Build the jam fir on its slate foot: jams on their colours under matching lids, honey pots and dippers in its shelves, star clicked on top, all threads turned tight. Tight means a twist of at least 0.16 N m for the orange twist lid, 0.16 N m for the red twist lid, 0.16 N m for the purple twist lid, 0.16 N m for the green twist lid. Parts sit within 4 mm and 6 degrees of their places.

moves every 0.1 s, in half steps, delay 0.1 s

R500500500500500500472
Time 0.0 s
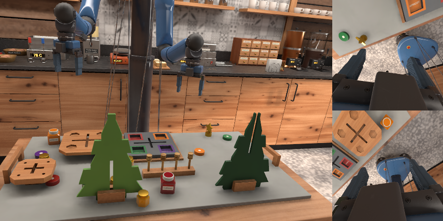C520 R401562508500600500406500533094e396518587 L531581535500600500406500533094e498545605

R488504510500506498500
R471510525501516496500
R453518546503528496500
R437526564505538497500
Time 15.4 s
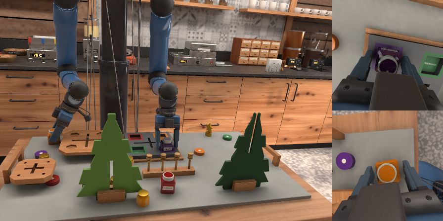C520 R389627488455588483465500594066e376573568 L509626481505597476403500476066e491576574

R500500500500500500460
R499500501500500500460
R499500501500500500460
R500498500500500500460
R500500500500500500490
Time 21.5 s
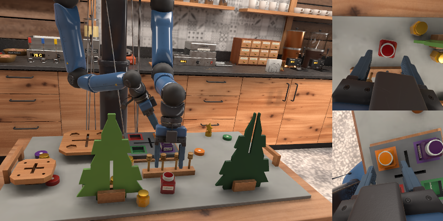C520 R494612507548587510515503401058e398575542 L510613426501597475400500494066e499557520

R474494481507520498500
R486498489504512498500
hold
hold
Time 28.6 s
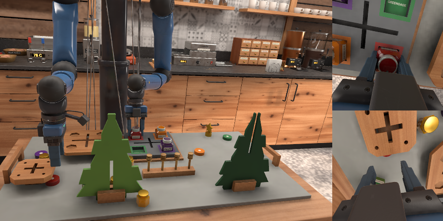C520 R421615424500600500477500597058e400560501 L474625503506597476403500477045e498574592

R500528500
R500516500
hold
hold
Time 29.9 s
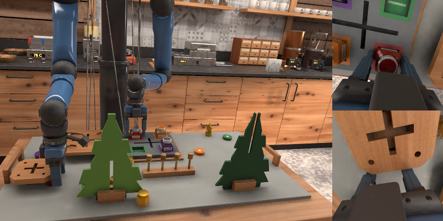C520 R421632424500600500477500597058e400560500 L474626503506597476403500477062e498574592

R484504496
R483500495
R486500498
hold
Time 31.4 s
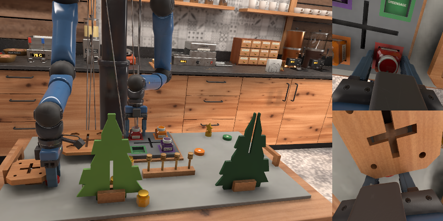C520 R418633423500600500477500597043e399560499 L474625503506597476403500477062e498574592

R527468506 L499446513
R521452506 L500436514501498501500
R516444509500492500500 L513442507503486503500
R517444514501478499500 L537460496503470506500
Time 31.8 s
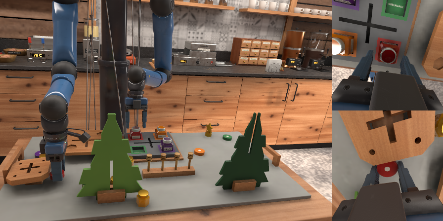C520 R423624424500600500476500597043e401561501 L474613506505597477403499475062e498574592

R525454523503456497500 L565478484506450508500
R535472539501428496500 L593492472507432513500
R541486550501408493500 L609500466507422513500
R540492551501402493500 L614504467506420511500
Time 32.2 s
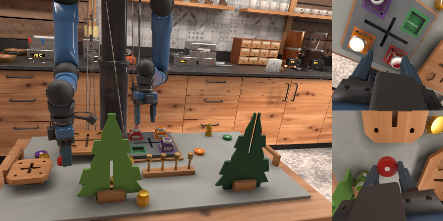C520 R428616429502600500446501584043e401563505 L487609503506598482418495444062e493575589

R535494550500400494500 L614504467506424511500
R531496551497400494500 L615506468505428510500
R530494550496400493500 L615514468506430508500
R528494549496400493500 L612526471507434507500
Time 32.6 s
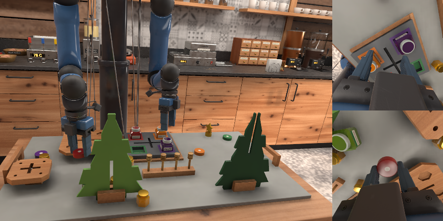C520 R436615442506600503401505514043e402567514 L515611495504600491469493405062e492576571

R527494547496400493500 L608532476507440507500
R527496550494400492500 L600536479509446505500
R527496550493400490500 L582532483507456504500
R528496552491400492500 L558524488504470501500
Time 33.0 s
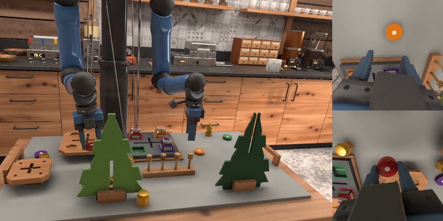C520 R443613453509599504419510442043e401570522 L538618490500600499512499401062e501574558

R528494552490400493500 L534514493501482499500
R526494552491400492500 L514504497
R526496552491402492500
R528496552488400492500
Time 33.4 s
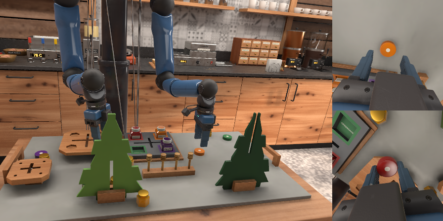C520 R448612463512599505473508404043e400572527 L544620488500600500524500403062e503573556

R527494550488400492500
R527494550487400490500
R527496550487402488500
R526494552485402486500
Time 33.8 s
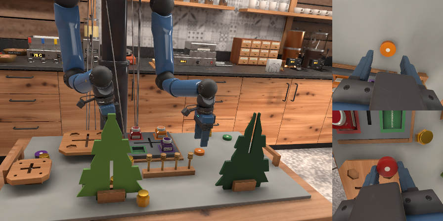C520 R455611475515599505555496417043e398574534 L544620488500600500523500403062e502573556

R524494553483402486500
R524494553481402488500
R528494552483402492500
R533496550482402499500
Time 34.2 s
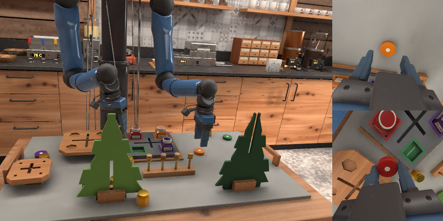C520 R460610487520598506596482477043e396575540 L544620488500600500523500403062e502573556

R538496550482402505500
R542496548483402512500
R544498547485410516500
R539502543488422519500
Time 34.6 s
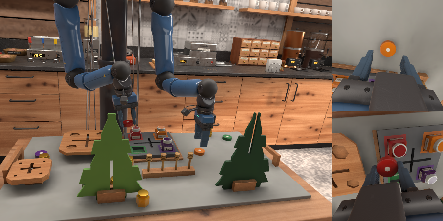C520 R469609498510599504586490550043e402574539 L544620488500600500523500403062e502573556

R528510532492444514500
R513522515496472507500
R503524503
R500512500
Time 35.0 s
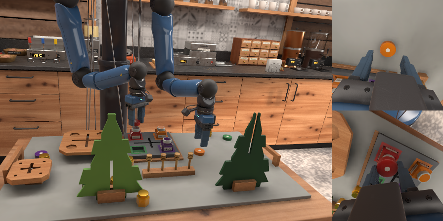C520 R474613503500600500564500577043e405573539 L544620488500600500523500403062e502573556

R500502500
hold
hold
R500508500
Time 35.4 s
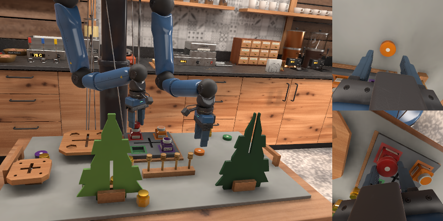C520 R474614503500600500564500577043e405573539 L544620488500600500523500403062e502573556

R503516500
R503516500
R501512499500504500500
R500508497500524500500
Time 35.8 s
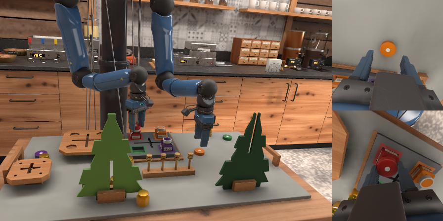C520 R475616503500600500564500577043e405573540 L544620488500600500523500403062e502573556

R499502499500550500500
R496502499500578500500
R496502499500598500500
R494502500500608500500
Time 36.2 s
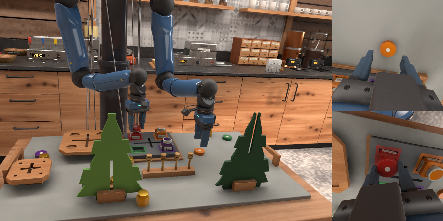C520 R474617503500600500592500540043e405573539 L544620488500600500523500403062e502573556

R494502500500608500500
R493502502500608500500
R494502503500608500500
R496502504500610500500
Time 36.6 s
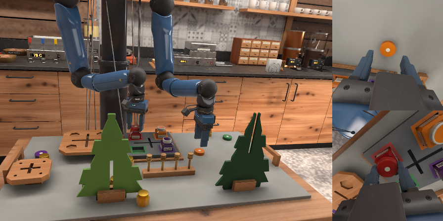C520 R473617503500600500592500461043e404574540 L544620488500600500523500403062e502573556

R496502504500610500500
R497502506500608500500
R497502506500608500500
R499502507500608500500
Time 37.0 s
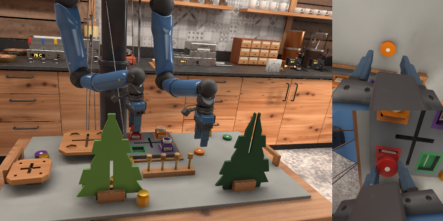C520 R472617503500600500533500406043e403574541 L544620488500600500523500403062e502573556

R499502507500608500500
R502502507500608500500
R502502507501608501500
R503502506501608499500
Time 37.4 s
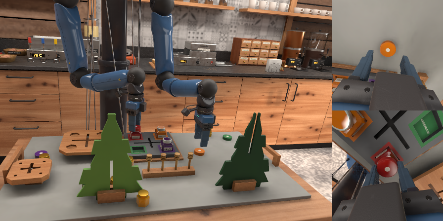C520 R472618505500600499453499412043e403574541 L544620488500600500523500403062e502573556

R503502506501608499500
R504502504500608500500
R504502504500608500500
R506502503501608499500
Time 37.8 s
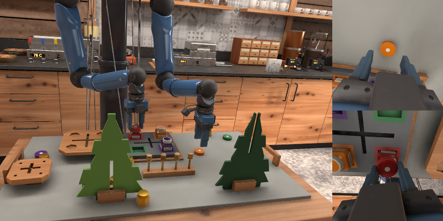C520 R473618505500600499404500474043e403574541 L544620488500600500523500403062e502573556

R506502503501608499500
R506502500501608499500
R506502500501608499500
R504502498501608499500
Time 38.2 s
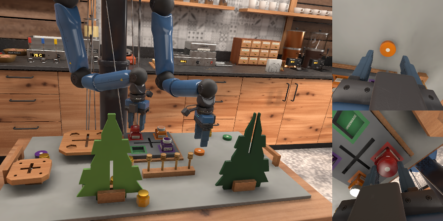C520 R474618505500600499410500544043e404574541 L544620488500600500523500403062e502573556

R504502498500608500500
R503502497500608500500
R501502496501606499500
R500502497501588499500
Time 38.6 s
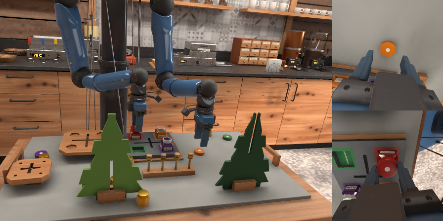C520 R475618504500600500480500598043e405573540 L544620488500600500523500403062e502573556

R501502499500566500500
R500500500500536500500
R500500500500512500500
hold
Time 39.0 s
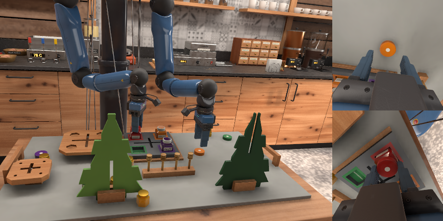C520 R475618504500600500521500598043e405573540 L544620488500600500523500403062e502573556

hold
R501500501500500500510
R501500501500500500508
hold
hold
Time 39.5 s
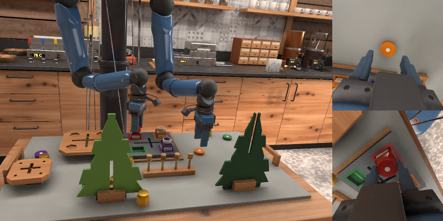C520 R475618504500600500521500598054e405573540 L544620488500600500523500403062e502573556

R500500500500490500500
R499500501500472500500
R500500503500452500500
R499500504500434500500
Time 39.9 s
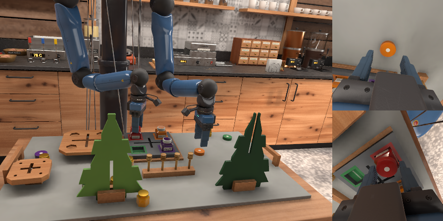C520 R475618504500600500507500600051e405573540 L544620488500600500523500403062e502573556

R499500504500422500500
R499498504500420500500
R499498504500428500500
R497500503500442500500
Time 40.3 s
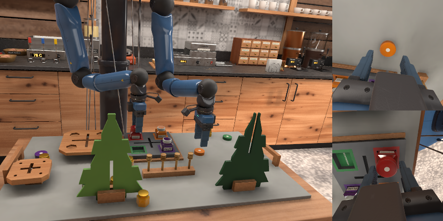C520 R475618505500600500452500588051e405573540 L544620488500600500523500403062e502573556

R499500501500462500500
hold
hold
R500500500500500500500
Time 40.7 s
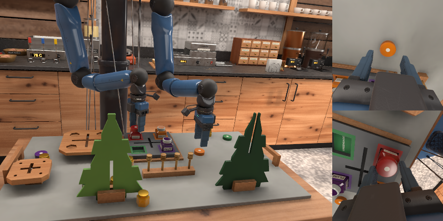C520 R475618505500600500433500574051e404574540 L544620488500600500523500403062e502573556

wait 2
R500500500500500500460
R500500500500500500460
R500500500500500500460
R499500501500500500460
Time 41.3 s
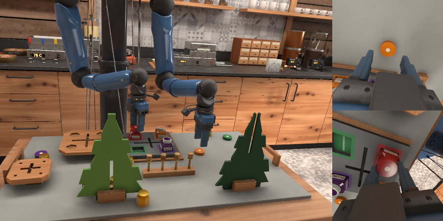C520 R475618505500600500433500574044e404574540 L544620488500600500523500403062e502573556

R499500501500500500490
R499500501500500500490
R500500500500510500490
R500500500500528500500
R501500499500546500500
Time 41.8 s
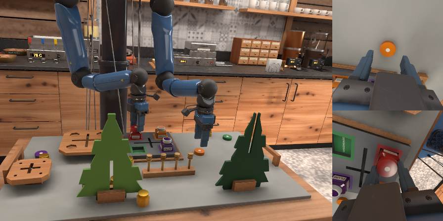C520 R475618505500600499437500578043e404574540 L544620488500600500523500403062e502573556

R501500499500562500500
R500500497500574500500
R500500497501578499500
R500500497500570500500
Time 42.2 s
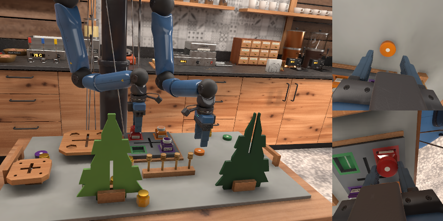C520 R475618504500600500487500599044e405573540 L544620488500600500523500403062e502573556

R499500499500556500500
R500500500500538500500
hold
hold
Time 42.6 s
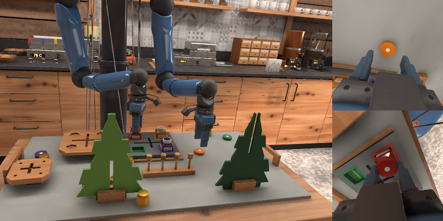C520 R475618504500600500515500599043e405573540 L544620488500600500523500403062e502573556

R499498501500504500500
hold
hold
R499498501500502500513 L500518500
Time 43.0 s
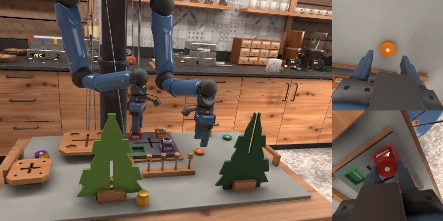C520 R475618504500600500515500599043e405573540 L544620488500600500523500403062e502573556

L500538500
L501546501
L501544501
L499534501
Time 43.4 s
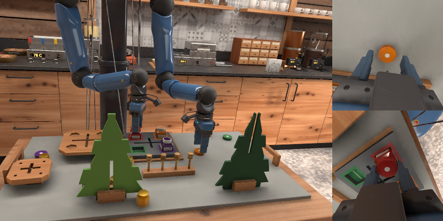C520 R475618504500600500516500599056e405573540 L544630488500600500523500403062e502573557

L499524501
R500500500 L500512500500500500500
L500504500
hold
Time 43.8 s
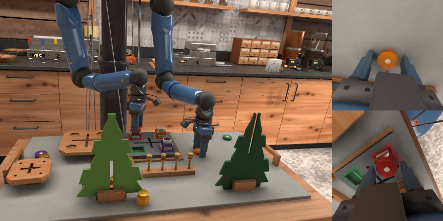C520 R475618504500600500516500599056e405573540 L544633488500600500523500403062e502573557

hold
L500498500500500500460
L500498500500500500460
L500500500500500500460
L500500500500500500460
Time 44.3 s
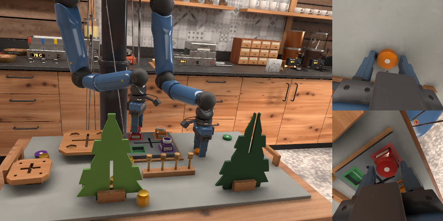C520 R475618504500600500516500599056e405573540 L544633488500600500523500403044e502573556

L500500500500500500460
L500500500500500500490
R500496500 L500496500500500500490
R500478500 L500476500500500500490
R499460499501498499500 L499452501500498500500
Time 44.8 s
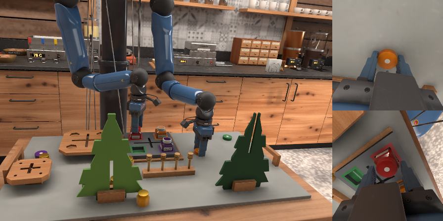C520 R475618504500600500516500599056e405573540 L544633488500600500523500403043e502573556

R488460486501494490500 L490440505500490500500
R475470471499486480500 L476438511500478500500
R459480450495474470500 L447446524500454500500
R450484431491462466500 L420456538500430500500
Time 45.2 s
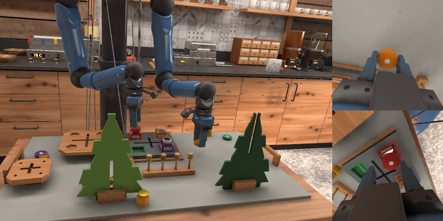C520 R473610501508600500511499599056e402574540 L542621489500600500531500405043e501574558

R456490412482446478500 L407464547500418500500
R467496401476434494500 L404470550499416501500
R476500395475428506500 L405476551497416503500
R480500393473426511500 L408480551497420503500
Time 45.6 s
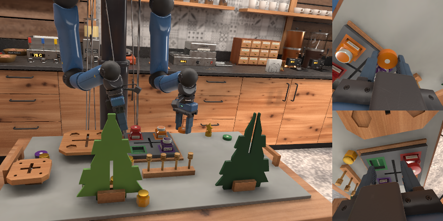C520 R463608482525597496473511596056e396575540 L523612499501600499578498438043e493576570

R478500395472426512500 L415492549500428503500
R476498395472424512500 L425504545503438503500
R476496395472422515500 L450518530503460503500
R477496393474420519500 L479528513501484501500
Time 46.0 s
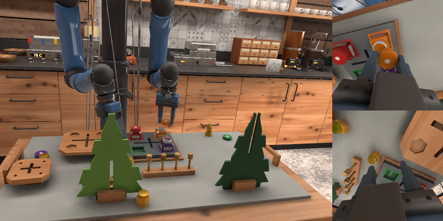C520 R458608456521597489421524556056e403571525 L503610510501600499600499491043e489575586

R478496392475418521500 L494522503501496501500
R477494393477420522500
R476494397478422523500
R477494407481426523500 L500500500500500500500
